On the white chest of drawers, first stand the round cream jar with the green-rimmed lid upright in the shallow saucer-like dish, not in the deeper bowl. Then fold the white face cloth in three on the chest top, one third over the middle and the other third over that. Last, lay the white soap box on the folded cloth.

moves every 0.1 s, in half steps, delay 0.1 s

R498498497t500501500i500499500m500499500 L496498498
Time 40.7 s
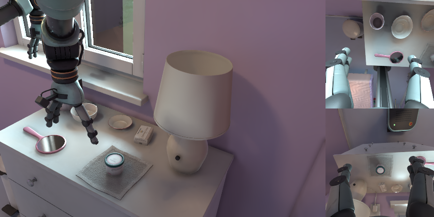C531 R447608398500600500412500548126t500425646i512574647m488574647e463498340 L387609515500600500588500452126t500575645i512426647m488426647e338570455

R508496504506498498500t500509500i500491500m500491500
R525494516515496493500t500512500i500488500m500488500
R540494525521496491500t500511500i500489500m500489500
R547498524521496491500t500507500i500495500m500495500
R548500523520496490500t500511503i500491502m500491502
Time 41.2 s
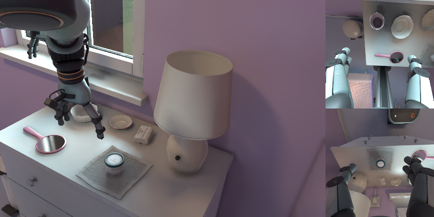C531 R457608404505599514411498545105t500439646i512561647m488561647e465514326 L387608515500600500588500452126t500575645i512426647m488426647e338570455

R551504526520496487500t500499500i500497500m500497500e494620444 L497498500
R559512533522498486500t500499499i500498499m500498499e486628455
R565520535523500484500t500498498e484606472
R559526530521504484500t500510500i500493500m500493500e474608480
R546530523516506485500t500531499i500477500m500477500e465628487
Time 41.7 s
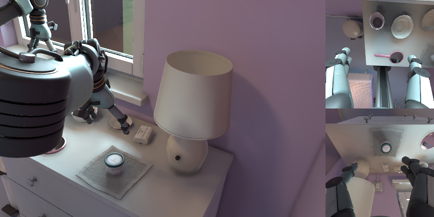C531 R473613413517593532411501545093t500444646i512555647m488555647e462544316 L387609515500600500588500452126t500575645i512426647m488426647e338570455

R536532523513506487500t500500499i500501500m500501500
R524538524511506491500
R508542529506508495500t500483499
R497544532505508496500
R487548538502506499500
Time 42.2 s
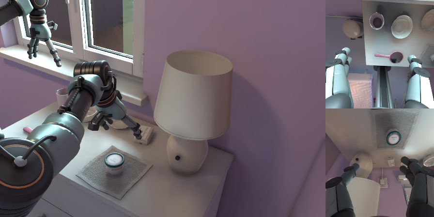C531 R478623420524590537413502550098t500442646i512557647m488557647e447579321 L387608515500600500587500452126t500575645i512426647m488426647e338570455

R470552543498504501500
R458550548498504504500
R456538544498502504500
R463524534498500504500
R475512520
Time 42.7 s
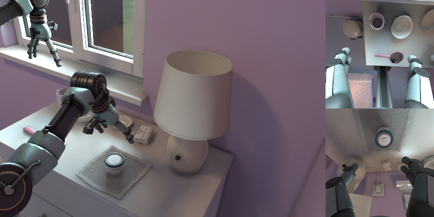C531 R469635432521591535415500552099t500441646i512557647m488557647e428601339 L387609515500600500588500452126t500575645i512426647m488426647e338570455

R488504507
hold
hold
hold
hold
hold
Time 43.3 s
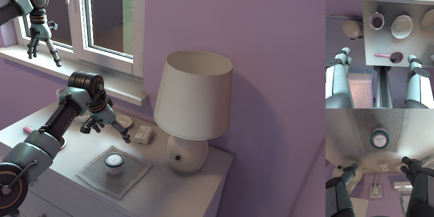C531 R468636433521591535414500552099t500441646i512557647m488557647e426602340 L387609515500600500587500452126t500575645i512426647m488426647e338570455

hold
R496496498
hold
R496496498
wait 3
R497502500 L496504498
R497516500e498520507 L496518498e500516503
R496534498e499538506 L496534498e500532503
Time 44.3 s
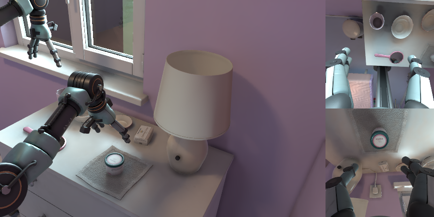C531 R468637433521591535414500552099t500441646i512557647m488557647e426603340 L387610515500600500588500452126t500575645i512426647m488426647e338572455

R496548498e496548505 L497548500e500544503
R499550498e496546505 L498550501e500542503
R499548498e496546505 L497548500e498542501
R497540500500500500500e499544506 L496542498e500540503
R496538498e499544506 L498538497e500540503
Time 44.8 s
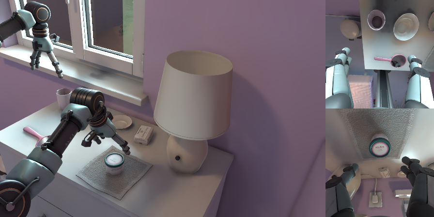C531 R468650433521591535415500552099t500441646i512557647m488557647e426615340 L387623515500600500588500452126t500575645i512426647m488426647e338584455

R497538500e499546506 L498540497e500542503
R499532498e504544505 L496532498e501538504
R499518498e505532506 L497520500e501528504
L497504500
hold
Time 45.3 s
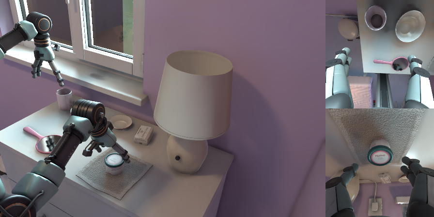C531 R468657433521591535415500552099t500441646i512557647m488557647e427624340 L387631515500600500588500452126t500575645i512426647m488426647e338592455

hold
hold
R497500500
R498502501
R498504501
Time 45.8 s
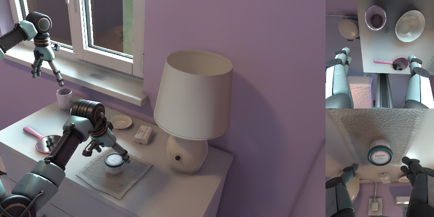C531 R468658433521591535415500552099t500441646i512557647m488557647e426624340 L387630515500600500587500452126t500575645i512426647m488426647e338592455

R498506501
R497508502
R497508502
R497508502
R498508501
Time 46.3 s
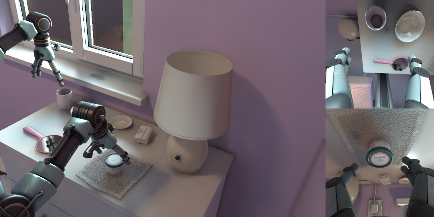C531 R468660433521591535415500552099t500441646i512557647m488557647e425625341 L387630515500600500588500452126t500575645i512426647m488426647e338592455

R498508501
R498508501
R498508501
R498508501
R498508501
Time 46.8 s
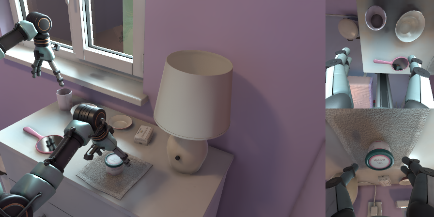C531 R468663434521591535415500552099t500441646i512557647m488557647e424625342 L387630515500600500588500452126t500575645i512426647m488426647e338592455

R498508501
R497508500
R497508500
R497508500
R499508498
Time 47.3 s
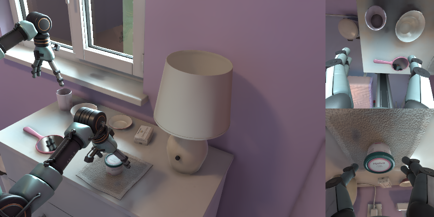C531 R468666434521591535414500552099t500441646i512557647m488557647e422626343 L387630515500600500588500452126t500575645i512426647m488426647e338592455

R498508497
R498508497
R497508500
R497508500
R497508500
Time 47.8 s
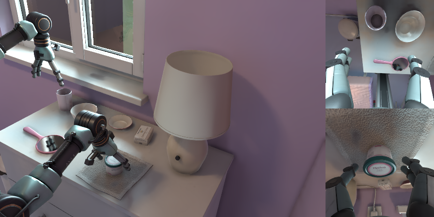C531 R468668434521591535415500552099t500441646i512557647m488557647e421626343 L387630515500600500588500452126t500575645i512426647m488426647e338592455

R499508498
R499508498
hold
R497500500
R497498500
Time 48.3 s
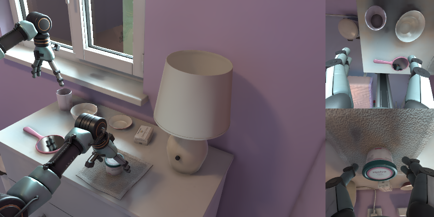C531 R468670434521591535415500552099t500441646i512557647m488557647e421627343 L387630515500600500588500452126t500575645i512426647m488426647e338592455

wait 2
Rt500510500i500492500m500492500
Rt500514500i500489500m500489500
Ri500489500m500489500
Ri500489500m500489500
Ri500488500m500488500
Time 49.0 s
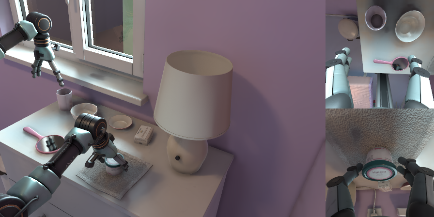C531 R468670434521591535415500552074t500454646i512546647m488546647e421627343 L387630515500600500588500452126t500575645i512426647m488426647e338592455

Rt500502500i500488500m500488500
Rt500505500i500488500m500488500
Rt500507500i500495500m500495500
Rt500511500i500495500m500495500
Rt500502500i500498500m500498500
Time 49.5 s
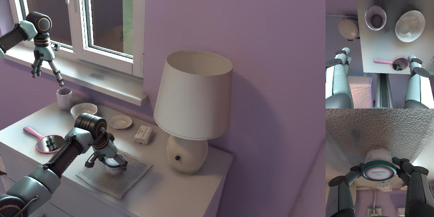C531 R468670434521591535415500552058t500459646i512535647m488534647e421627343 L387630515500600500588500452126t500575645i512426647m488426647e338592455

Rt500505499i500493498m500493498
Rt500509498i500488497m500488497
Rt500512498i500488497
Rt500514498i500488498m500489498
hold
Rm500489498
hold
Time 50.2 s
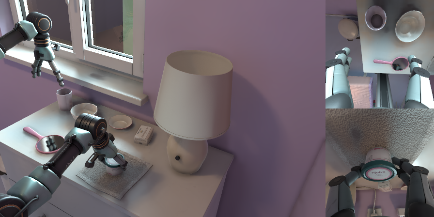C531 R468670434521591535415500552055t500460645i512533646m488532646e421627343 L387630515500600500588500452126t500575645i512426647m488426647e338592455

R497482500
R496454505
R495440526
R493448559
R489468587
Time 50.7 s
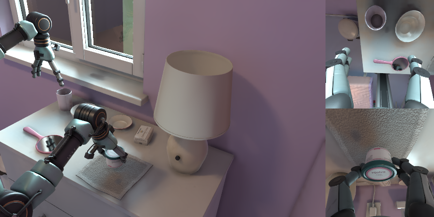C531 R467661440521591535415500552055t500460645i512533646m488532646e421627350 L387630515500600500588500452126t500575645i512426647m488426647e338592455

R487482604
R488490608
R488492605
R488492605
R488492605
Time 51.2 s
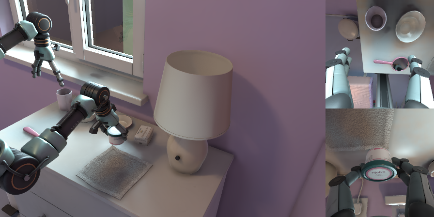C531 R465659469521591535415500552055t500460645i512533646m488532646e414623381 L387630515500600500588500452126t500575645i512426647m488426647e338592455

R489492603
R488492605
R489496600
R490500589
R492508575
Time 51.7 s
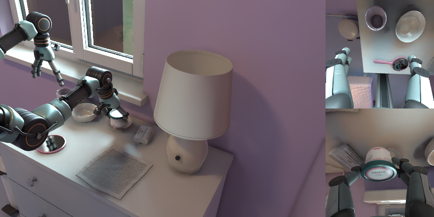C531 R462659496521591535414500552055t500460645i512533646m488532646e414608404 L387631515500600500588500452126t500575645i512426647m488426647e338592455

R495520552
R495524532500500500500
R497516512
R498504504
hold
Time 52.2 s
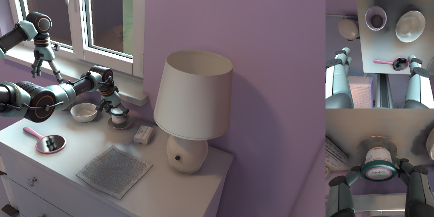C531 R462664505521592534414500552055t500460645i512533646m488532646e416597412 L387630515500600500588500452126t500575645i512426647m488426647e338592455

hold
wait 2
R498498494
R499498493
hold
hold
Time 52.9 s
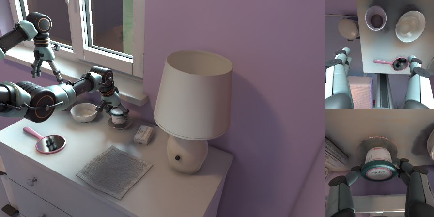C531 R462664504521592534414500552055t500460645i512533646m488532646e416597412 L387630515500600500588500452126t500575645i512426647m488426647e338592455

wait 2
R499500496
R501502494
R502504496
R502504496
R502502496
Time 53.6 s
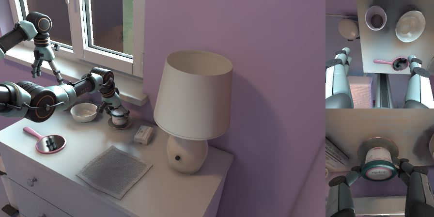C531 R463665504521592534414500552055t500460645i512533646m488532646e417596412 L387630515500600500588500452126t500575645i512426647m488426647e338592455

R501502494
R499504496
R499506496
R498506497
R496506495
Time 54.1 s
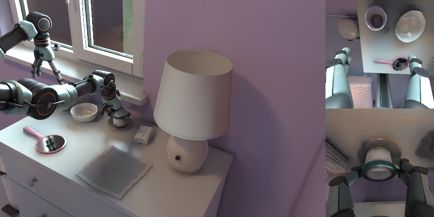C531 R463668504521591534414500552055t500460645i512533646m488532646e418595413 L387630515500600500588500452126t500575645i512426647m488426647e338592455

R496504495
R496504495
R496504495
R496504495
R497506492
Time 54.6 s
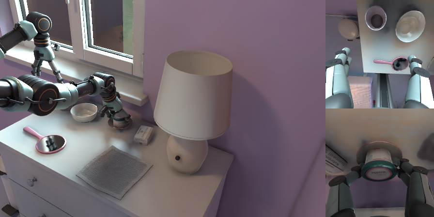C531 R463670504521591535414500552055t500460645i512533646m488532646e419592415 L387630515500600500588500452126t500575645i512426647m488426647e338592455

R498494494
hold
R496496495
hold
hold
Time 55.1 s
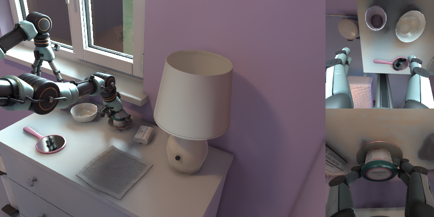C531 R463670504521592534414500552055t500460645i512533646m488532646e419593414 L387630515500600500588500452126t500575645i512426647m488426647e338592455

hold
R497494492t500507499i500493499m500494499
R498492494t500501500i500499500m500499500
R499492493t500499500i500501500m500501500
R501488494t500497500i500503500m500503500
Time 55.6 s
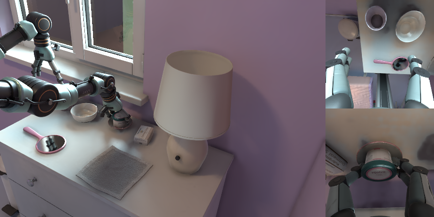C531 R463669504521592534414500552057t500459645i512534647m488533646e419594414 L387630515500600500588500452126t500575645i512426647m488426647e338592455

R499490493t500497500i500504500m500504500
R499484493t500493500i500510500m500510500
R498468491t500486500i500515500m500519500
R494450489t500488500m500520499
R493442488t500495500m500513499
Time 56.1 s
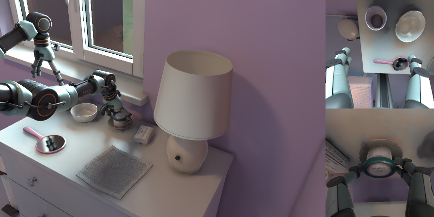C531 R464663503521591535414500552085t500447645i512547647m488550647e417599411 L387630515500600500588500452126t500575645i512426647m488426647e338592455

R490448487t500501500m500502500
R494466492m500497500
Ri500501500
hold
hold
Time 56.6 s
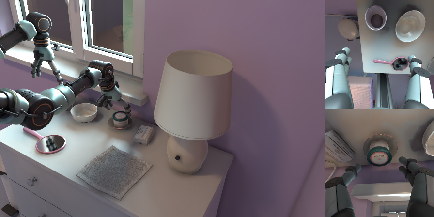C531 R463656502521591535414500552086t500448645i512550647m488552646e416602409 L387630515500600500587500452126t500575645i512426647m488426647e338592455

hold
hold
R493498468494500502500t500508500i500492500m500491500
R484500437489502506500t500511500i500488500m500487500
R478502416485502509500i500488500m500487500
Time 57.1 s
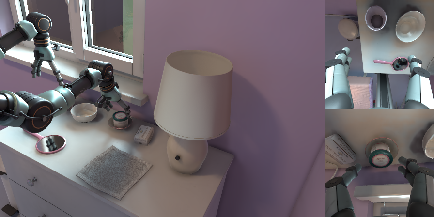C531 R461657495519593531415500552075t500453645i512545647m488546646e414606405 L387631515500600500588500452126t500575645i512426647m488426647e338592455

R477500409482500509500t500507500i500488500m500487500
R478500403480500510500t500505500i500488500m500488500
R475502403480500510500t500504500i500488500m500488500
R476502404480500510500t500511500i500488500m500488500
R478504406480500510500t500512500i500488500m500489500
